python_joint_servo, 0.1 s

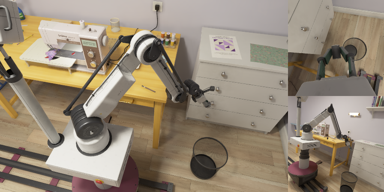R joints 50 46 153 -11 54 -161, 484 -604 676, 26 -55 -80, -91 -41 -1, 28. Torso joints 153. Base. Camera -448 -396 1740, 64 15 -75, 23 -97 -1
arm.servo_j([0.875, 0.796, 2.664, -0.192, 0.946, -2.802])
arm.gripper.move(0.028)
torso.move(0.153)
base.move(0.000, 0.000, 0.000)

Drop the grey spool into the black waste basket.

arm.servo_j([0.940, 0.965, 2.759, -0.174, 0.925, -2.857])
arm.gripper.move(0.018)
